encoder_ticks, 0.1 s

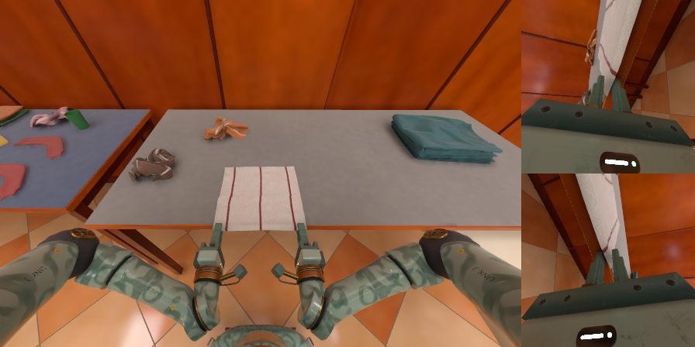R joints 59 29 -123 115 6 -134 76, 416 -126 764, 98 -1 -18, 18 -1 98, 16. L joints 60 29 -124 115 5 -134 77, 416 131 765, 99 0 -16, -16 -1 -99, 16. Torso joints 255. Base. Head 0 48. Camera 181 0 1287, 67 0 -74, 0 -100 0
2718,2376,652,3357,2119,520,2912,16,2726,2383,635,3356,2105,520,2924,16,255,0,0,2048,2048,2592

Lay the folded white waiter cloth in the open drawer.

2717,2376,652,3356,2119,519,2912,9,2725,2383,635,3356,2105,520,2925,10,255,0,0,2048,2047,2592
